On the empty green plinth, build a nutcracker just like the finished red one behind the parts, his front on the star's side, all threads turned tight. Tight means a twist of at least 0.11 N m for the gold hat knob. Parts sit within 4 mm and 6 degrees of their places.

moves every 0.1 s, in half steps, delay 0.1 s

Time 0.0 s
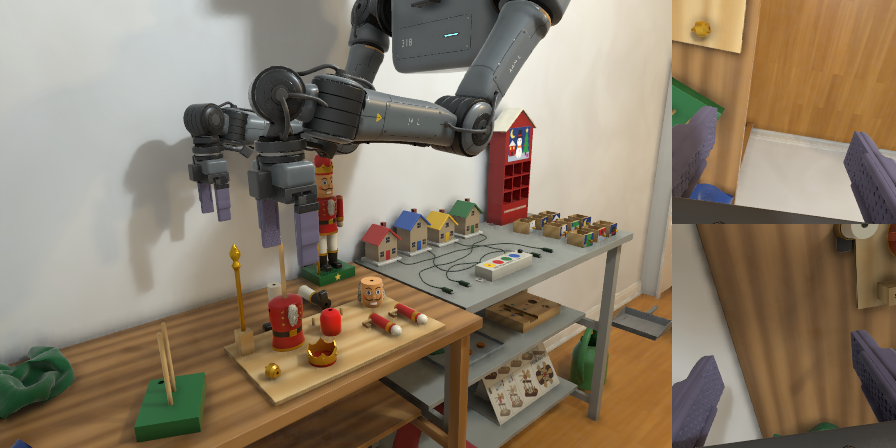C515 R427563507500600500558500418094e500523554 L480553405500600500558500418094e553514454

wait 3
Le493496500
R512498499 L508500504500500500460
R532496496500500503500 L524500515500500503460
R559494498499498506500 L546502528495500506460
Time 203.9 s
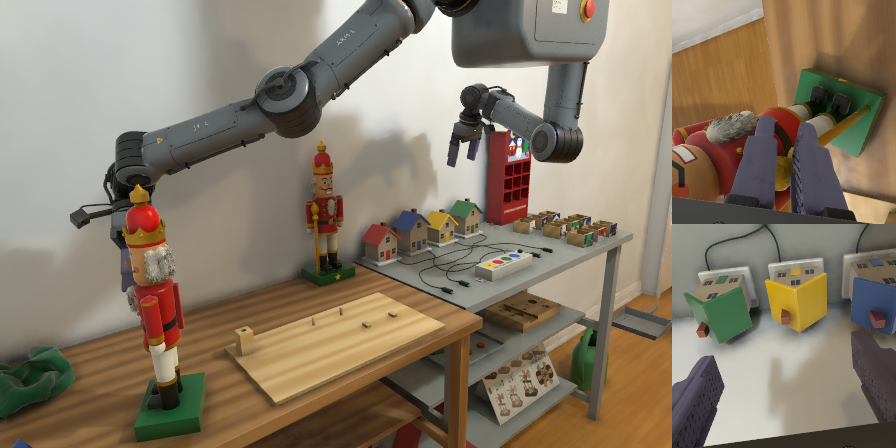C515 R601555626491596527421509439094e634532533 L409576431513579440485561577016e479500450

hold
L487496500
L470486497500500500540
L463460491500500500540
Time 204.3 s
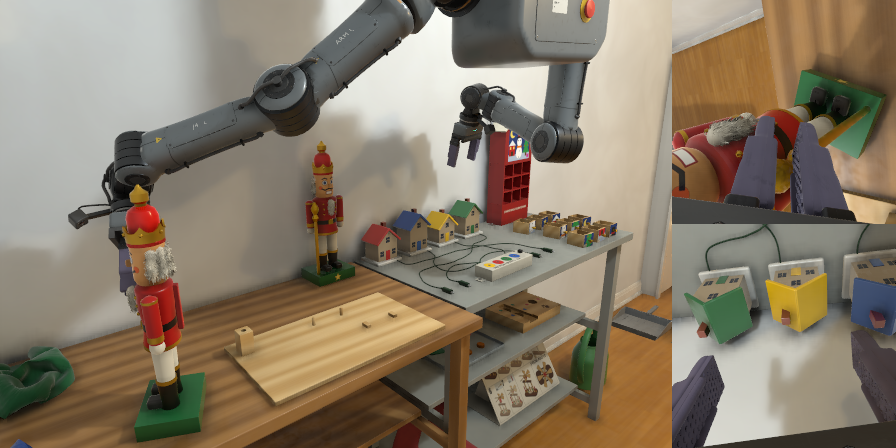C515 R601555626491596527421509439094e634532533 L407575431513579440485562577016e478500451

L464438479500500500540e484474495
L463430465500500500540
L462434456500500500534
L463440455
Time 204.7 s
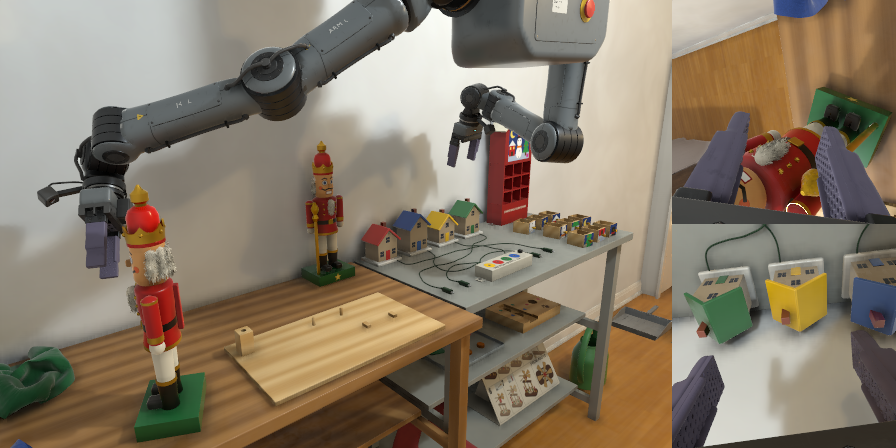C515 R601555626491596527421509439094e634532533 L399562425513579440485561577055e474493451

L469450459
L476462465
L481470475
L489484486
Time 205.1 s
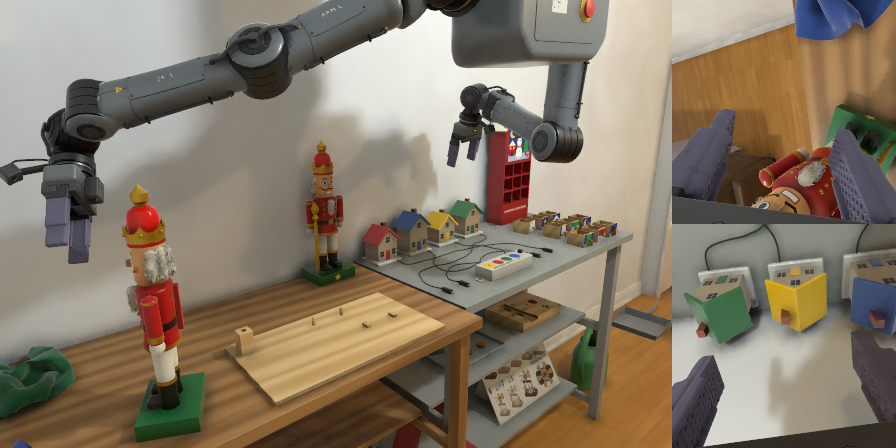C515 R601555626491596527421509439094e634532533 L392552416513579440485561578070e469484450

hold
hold
L501500502
hold
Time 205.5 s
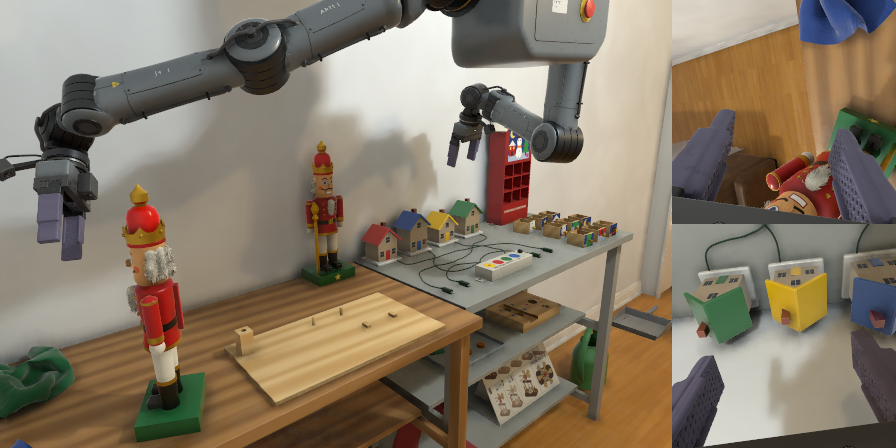C515 R601555626491596527421509439094e634532533 L392551415513579440485561577070e468482450

L500500500
hold
hold
hold
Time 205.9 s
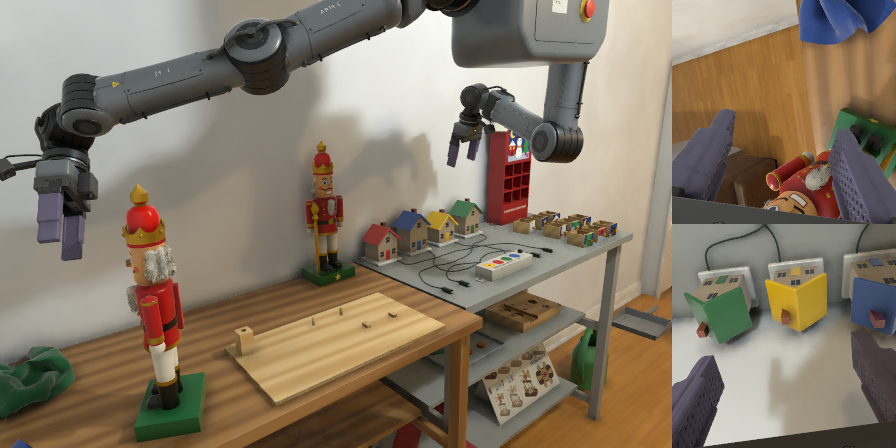C515 R601555626491596527421509439094e634532533 L392551415513579440485562577070e468482450

hold
hold
hold
hold
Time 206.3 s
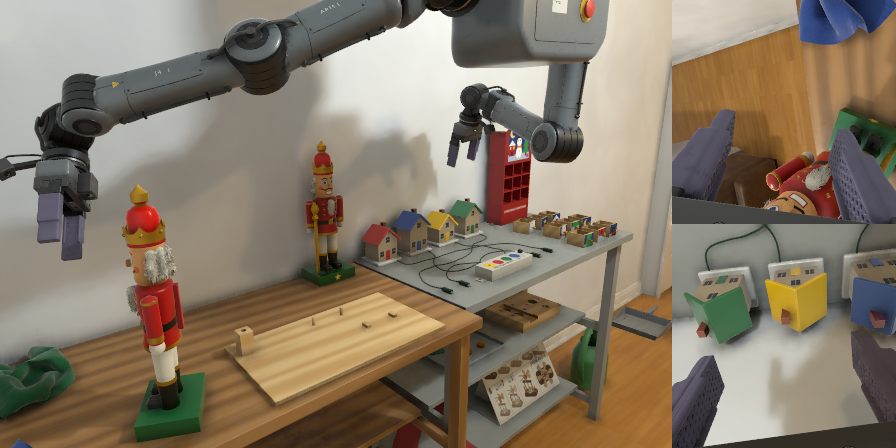C515 R601555626491596527421509439094e634532533 L392551415513579440485562577070e468482450

done
